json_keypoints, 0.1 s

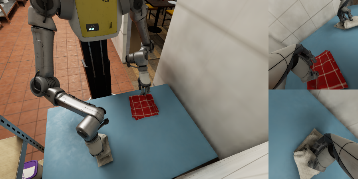R 586 -218 879, -50 2 -87, 86 -4 -50, 31, tips 15 28 134, 25 75 135, 7 75 135, -11 75 132. L 418 160 973, 0 0 -100, -99 14 0, 28, tips 15 -28 134, 25 -73 136, 7 -73 135, -11 -73 132. Base. Camera 872 -219 1642, -54 38 -75, 48 87 10
{"right": {"points": [646.4, -220.7, 982.5, 564.5, -216.9, 891.2, 608.4, -219.1, 865.9], "thumb": [14.8, 27.7, 134.1], "index": [24.6, 74.6, 135.3], "middle": [6.7, 74.6, 135.3], "ring": [-11.3, 75.3, 132.1]}, "left": {"points": [417.7, 160.4, 1092.6, 393.9, 163.6, 972.6, 441.7, 156.9, 972.6], "thumb": [14.9, -28.1, 133.7], "index": [25.2, -72.5, 135.5], "middle": [6.6, -72.6, 135.3], "ring": [-11.4, -72.8, 131.6]}, "base": [0.0, 0.0, 0.000]}

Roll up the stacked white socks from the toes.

{"right": {"points": [646.4, -220.7, 984.0, 555.9, -216.5, 897.8, 616.8, -219.5, 862.5], "thumb": [12.8, 17.7, 134.1], "index": [24.6, 83.6, 135.3], "middle": [6.6, 82.8, 135.5], "ring": [-11.3, 84.6, 131.7]}, "left": {"points": [417.9, 160.6, 1092.5, 393.8, 163.6, 972.4, 442.1, 156.9, 972.5], "thumb": [14.7, -28.4, 133.8], "index": [25.3, -73.1, 135.6], "middle": [6.6, -72.7, 135.4]}, "base": [0.0, -0.1, -0.001]}
